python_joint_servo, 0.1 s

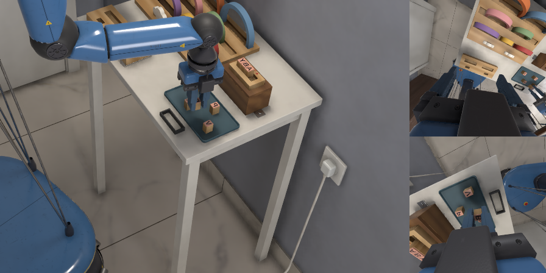R joints 32 0 91 0 -91 84, 383 -406 66, 0 0 -100, -90 43 0, 19. L joints -30 30 84 0 -114 30, 530 -41 255, 0 0 -100, 0 -100 0, 94. Torso joints 817. Base. Camera -508 -1109 1243, 53 39 -75, 68 -73 9
right.servo_j([0.560, 0.004, 1.591, -0.001, -1.592, 1.460])
right.gripper.move(0.019)
left.servo_j([-0.518, 0.521, 1.462, 0.000, -1.983, 0.518])
left.gripper.move(0.094)
torso.move(0.817)
base.move(0.000, 0.000, 0.000)

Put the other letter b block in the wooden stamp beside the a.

right.servo_j([0.551, 0.044, 1.693, -0.001, -1.735, 1.452])
right.gripper.move(0.000)
left.servo_j([-0.518, 0.523, 1.458, 0.000, -1.981, 0.518])
